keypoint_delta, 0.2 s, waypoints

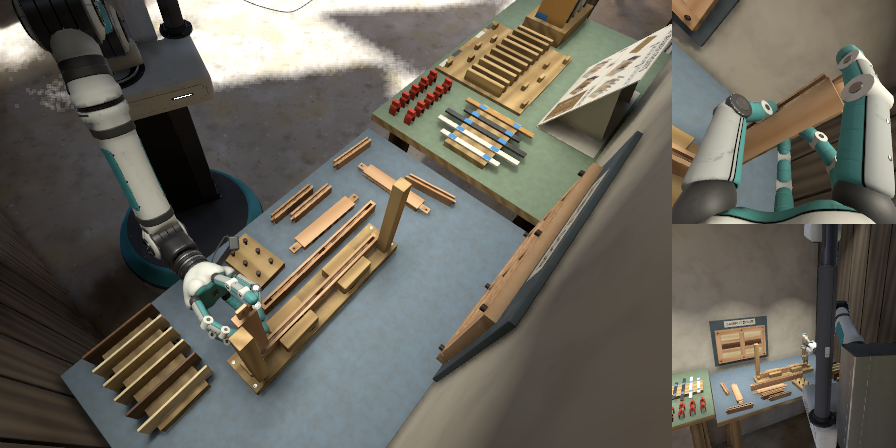R -130 701 216, 71 1 -70, -70 2 -71, 37, tips 0 -27 147, 89 -29 145, 16 21 146, -15 21 146, -90 -30 144. Base. Camera 934, 4 85 53, 100 -5 0

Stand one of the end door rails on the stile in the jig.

R500506500489500489511500511t500528484i501500500m499477490r500476489l500501500 B499500500
